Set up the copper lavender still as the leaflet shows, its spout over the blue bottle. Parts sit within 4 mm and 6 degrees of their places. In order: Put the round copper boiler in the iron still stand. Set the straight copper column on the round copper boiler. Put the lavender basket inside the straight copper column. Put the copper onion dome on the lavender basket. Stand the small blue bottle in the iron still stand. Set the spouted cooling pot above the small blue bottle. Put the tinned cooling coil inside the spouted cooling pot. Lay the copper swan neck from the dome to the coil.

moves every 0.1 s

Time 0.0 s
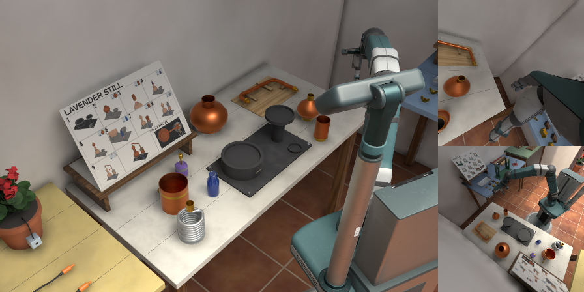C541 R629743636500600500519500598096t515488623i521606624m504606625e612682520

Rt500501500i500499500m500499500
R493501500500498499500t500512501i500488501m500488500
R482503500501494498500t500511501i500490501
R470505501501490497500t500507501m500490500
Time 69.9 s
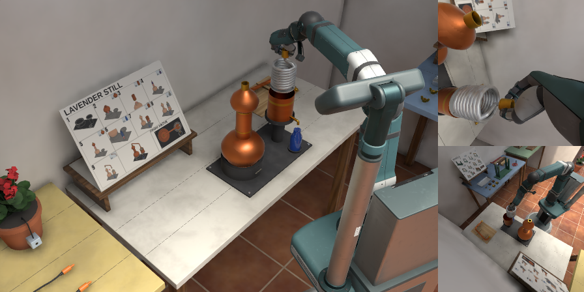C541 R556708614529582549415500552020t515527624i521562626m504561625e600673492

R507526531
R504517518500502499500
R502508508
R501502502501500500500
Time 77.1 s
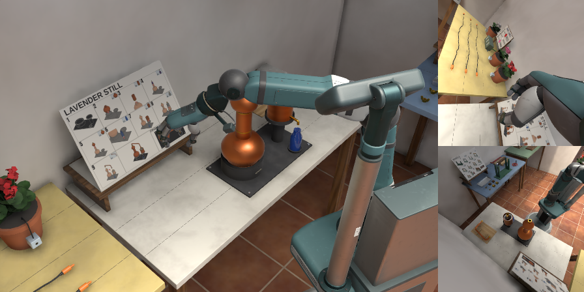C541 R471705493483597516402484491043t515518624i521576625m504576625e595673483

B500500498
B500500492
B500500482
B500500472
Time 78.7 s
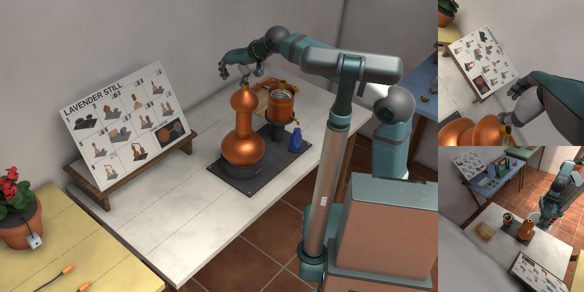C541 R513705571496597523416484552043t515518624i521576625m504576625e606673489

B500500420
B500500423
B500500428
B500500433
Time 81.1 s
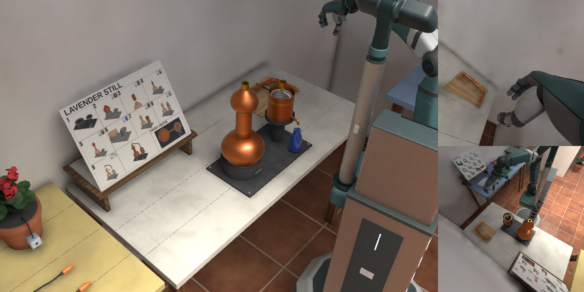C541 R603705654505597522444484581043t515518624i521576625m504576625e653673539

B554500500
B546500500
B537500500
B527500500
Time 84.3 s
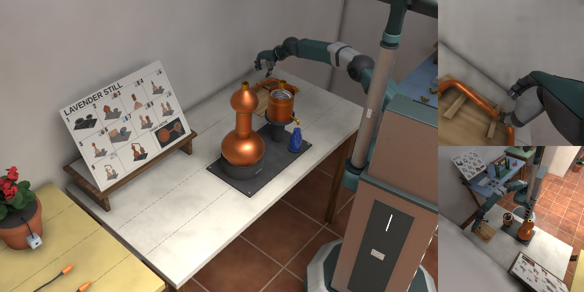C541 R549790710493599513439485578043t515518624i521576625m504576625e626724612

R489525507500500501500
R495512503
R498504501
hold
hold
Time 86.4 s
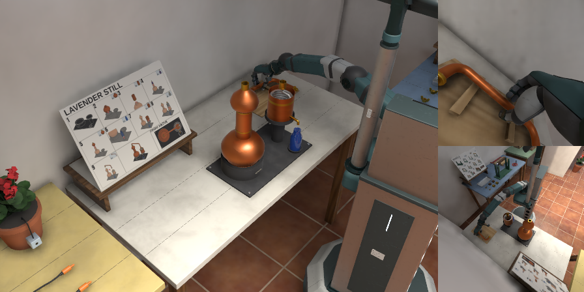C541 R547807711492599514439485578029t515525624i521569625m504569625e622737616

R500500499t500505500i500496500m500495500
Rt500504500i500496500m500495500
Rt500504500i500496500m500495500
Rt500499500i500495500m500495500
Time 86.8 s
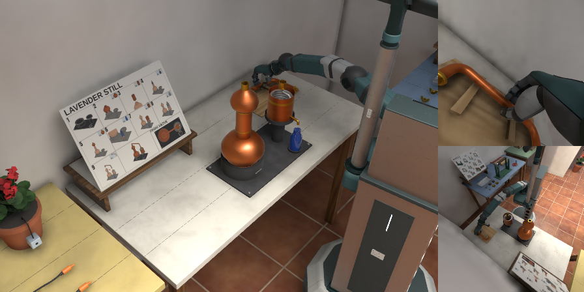C541 R547807711492599513439485578018t515530624i521563625m504562625e622736615

Ri500495500m500495500
Ri500495500m501500500
Ri500495500
Rt500505499i500498499m500498499
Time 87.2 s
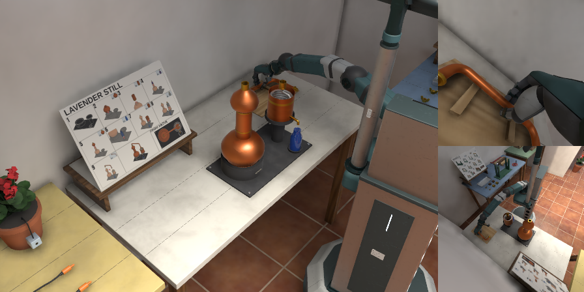C541 R547807711492599514439484578017t515528625i521559626m504561626e622737615

Rt501513497i500494497m500494498
Rt502520494i499489495m500492497
Rt502521493i499487495m500492497
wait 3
R501498500
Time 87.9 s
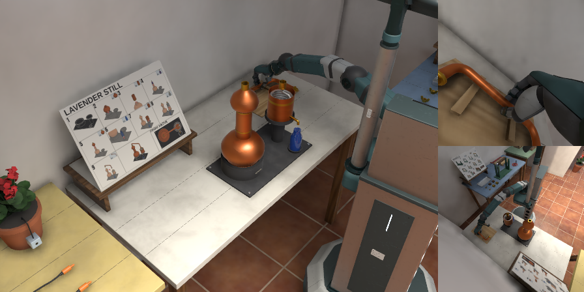C541 R547807711492599513439485578013t515531624i520558625m504559625e622737615

R503489499501500501500
R506478498503501502500
R513467496505502505500
R520462494508503507500
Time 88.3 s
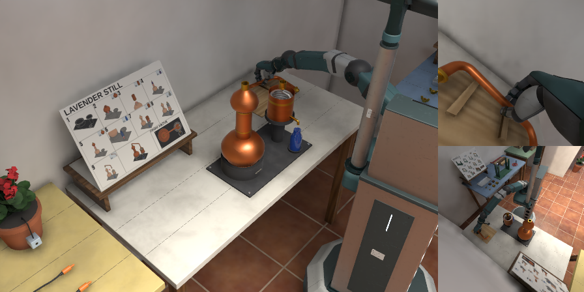C541 R549799711489598518441479578013t515530624i520558625m504558625e625726613

R526459491510503509500
R531457489512504511500
R535458488513505512500
R535459488513505512500
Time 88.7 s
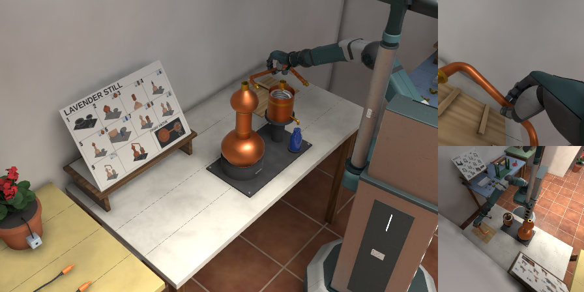C541 R561781707475590536450457575013t515530624i520558625m504558625e635704604

R535460488513505512500
R535460489514505512500
R535460489514504512500
R534460490514504512500
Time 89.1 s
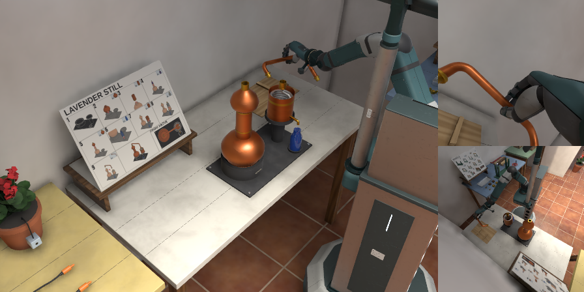C541 R575764702463575555465434566013t515530624i520558625m504558625e644691595

R533460490514504512500
R534461490514504511500t500521493
R534461490515504511500
R534460491515504511500
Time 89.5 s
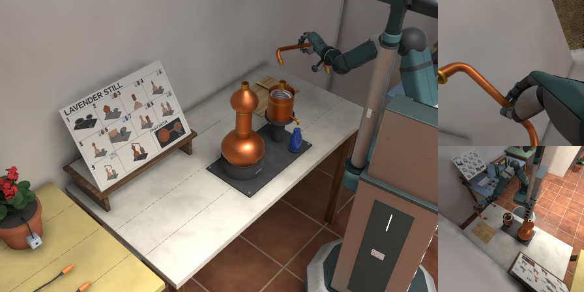C541 R589746698456554572481416552013t515530624i520558625m504558625e652684588

R533460491515504511500
R533461491516504511500
R533461491516504511500
R533461492516504510500
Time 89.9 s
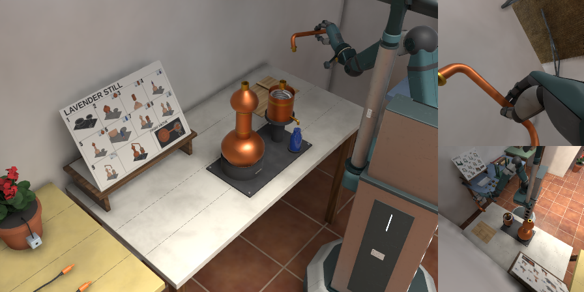C541 R603728694454529584498405532013t515530624i520557625m504558625e657681582

R532460492517504510500
R532460493517504510500
R532462493517504509500
R531463494516504508500
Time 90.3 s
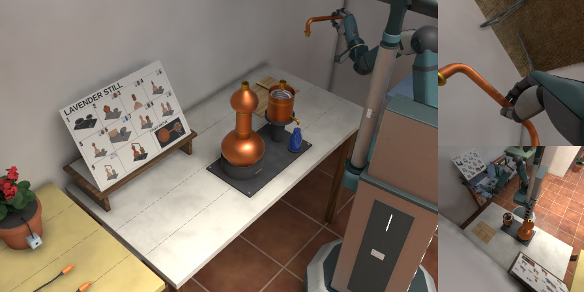C541 R616711689457502590512401508013t514530624i520557625m504558625e661679580

R525469495514503507500
R518477497511502505500
R511488499
hold
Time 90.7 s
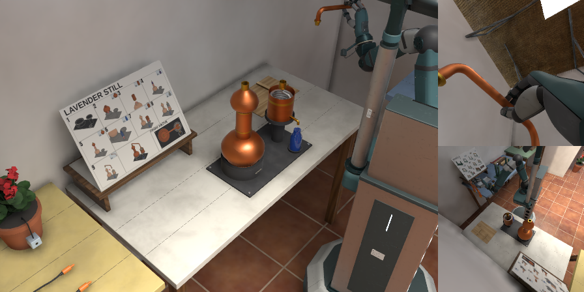C541 R624701687460485590519402492013t514530624i520557625m504558625e663679579

hold
hold
R500499501501500500500
hold
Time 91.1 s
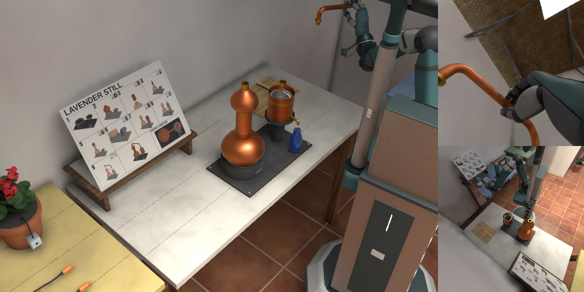C541 R624700688460485590519402492013t514530624i520557625m504558625e663679580

B497500502
Ri500489496 B489500506
B477500513
R499499498 B464499521
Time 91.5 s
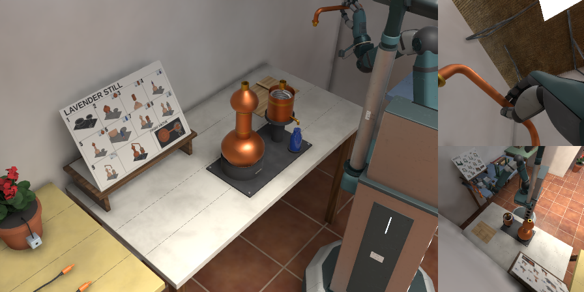C541 R619700684459484590520402492013t514530624i521557625m504558625e659679576

R499499498 B453499528
R499499498 B444498531
B438498534
B435498537
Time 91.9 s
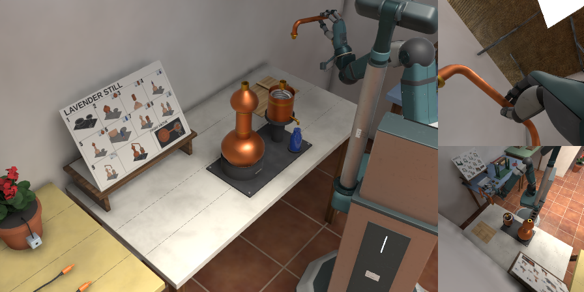C541 R593700660451484586520402494013t514530624i521557625m504558625e643679557

B434498537
B436498536
B440498534
B447498530
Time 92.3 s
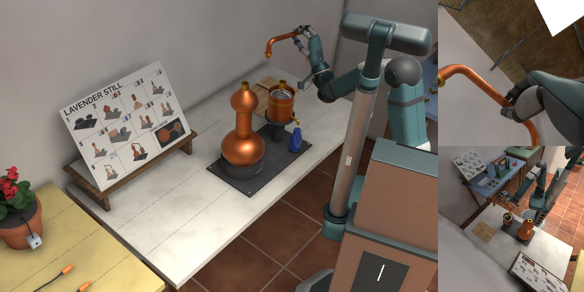C541 R565700629442484580521402496013t514530624i521557625m504558625e625679533

B456499525
B468499517
R502500502 B480499511
B492500504
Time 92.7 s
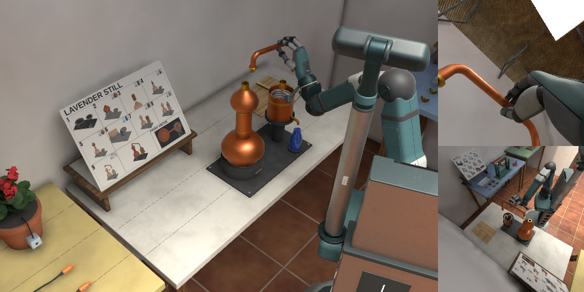C541 R551700612437484576521402497013t514530624i521557625m504558625e617679518

hold
hold
hold
R499499498t503521493i499490496
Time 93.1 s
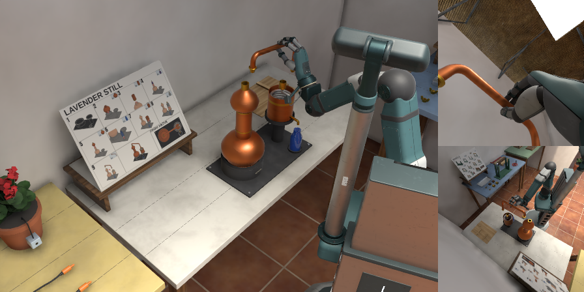C541 R552700612437484576521402497013t514530624i521557625m504558625e617679518

R495498494499498500500
R489496488499497499500
R485494483498496498500
R484494483498495498500
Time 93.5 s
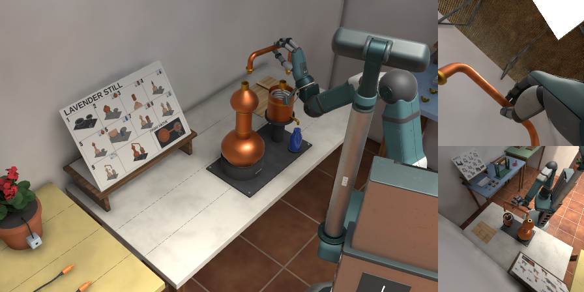C541 R547699608434487574519402500013t515530624i520557625m504558625e618678515

R487499486499496499500
R491505491
R495506495500498500500
hold
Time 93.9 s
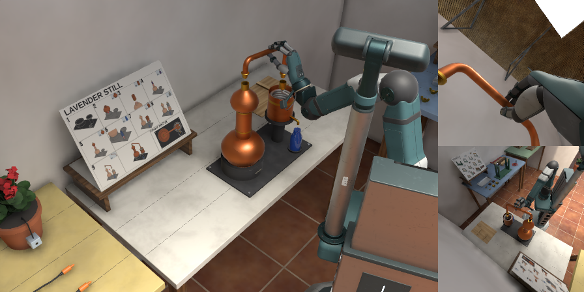C541 R543700603431488572519402501013t515530624i520558625m504558625e617678514

hold
hold
hold
hold
hold
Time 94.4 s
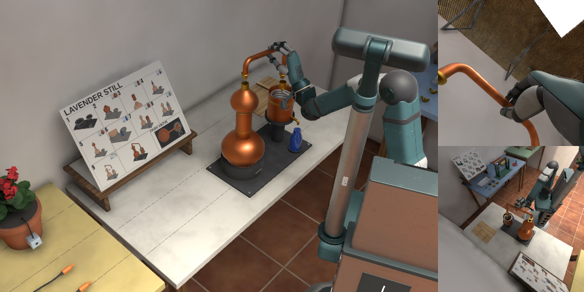C541 R543700603431488571519402502013t515530624i520558625m504558625e617678514

Rt501522492
hold
hold
R502505499502501500500
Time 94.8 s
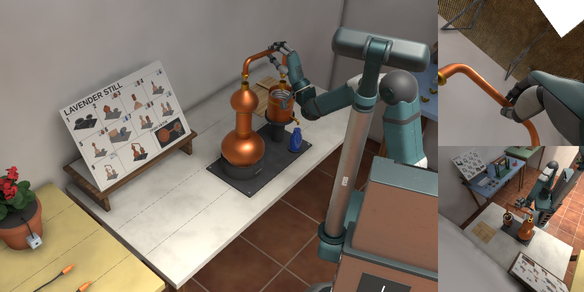C541 R543700603431488571519402501013t515530624i520558625m504558625e617678514

R503509498503502501500
R502510499503501501500
R501507500
R501507500
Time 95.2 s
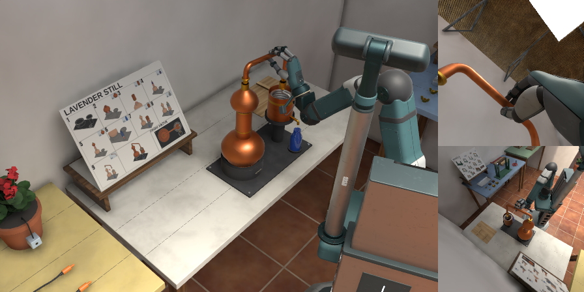C541 R544705603432485572520402498013t515530624i520558625m504558625e615679517

R501506499501500500500
R501506499
R500507500
R500507500500500500500
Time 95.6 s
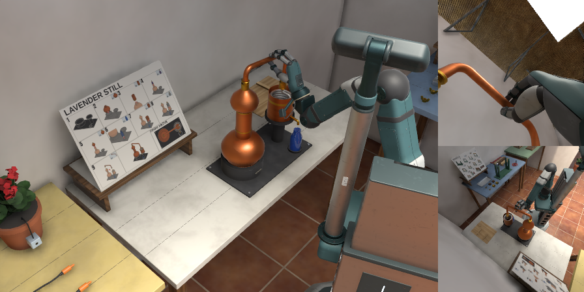C541 R544708603433484572520402497013t515530624i520558625m504558625e614680519

R500506500
R500503500
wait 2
Rt501516495i500492497m501494497
Rt500505499i500497499m500498499
Rt500499500i500501500m500501500
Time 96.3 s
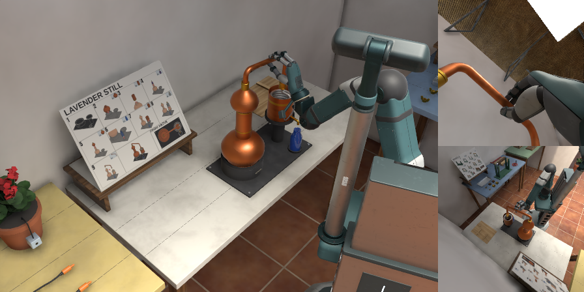C541 R544709603433484572520402497014t515530624i521559625m504559625e613681520

Rt500497500i500503500m500503500
Rt500495500i500505500m500505500
R501501499t500487500i500515500m500514500
R506502494t500490500i500513500m500513500
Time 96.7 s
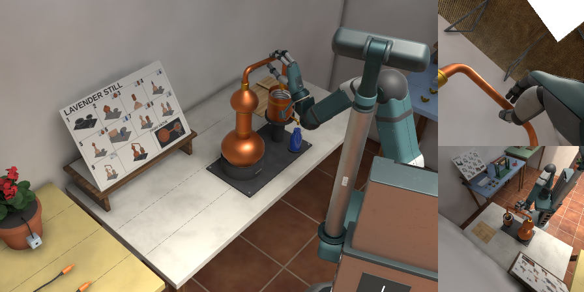C541 R544709602433484572520402497033t515521624i521569625m504569625e613680520

R512502488t500495500
R517498482
R519494478
R521489475
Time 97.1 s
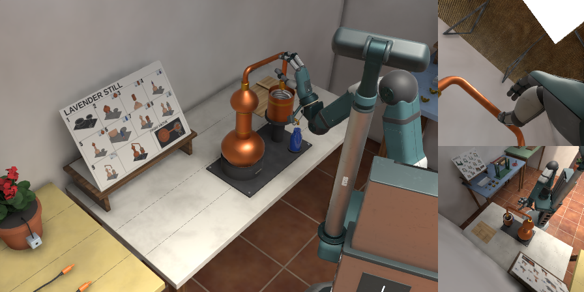C541 R552708594433484572520402497041t515519624i521574625m504574625e617678514

R522485473500500500500
R522483472
R521483473
R517486478
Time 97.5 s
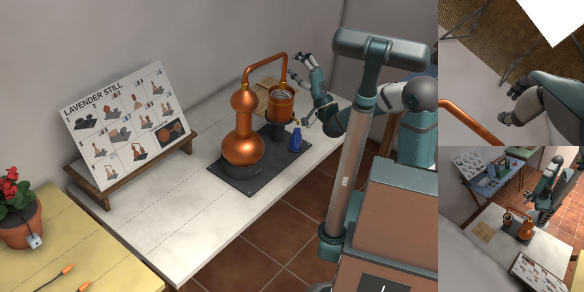C541 R561701583433484573520402497041t515519624i521574625m504574625e628673500

R513489483
R507494491
hold
hold
